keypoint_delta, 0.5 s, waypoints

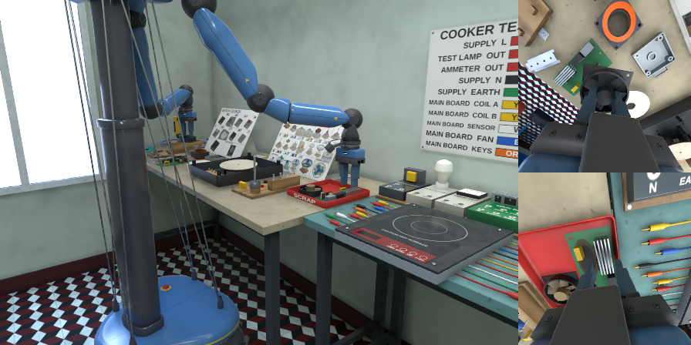R 314 348 1240, 0 100 -1, 57 -1 -82, 38. L -386 256 1912, -2 100 -1, 96 1 -28, 31. Base. Camera 412, 0 24 97, 100 2 0

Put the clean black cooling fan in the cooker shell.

R502453499498501499498501499 L561502379488499497516500507 B500500500
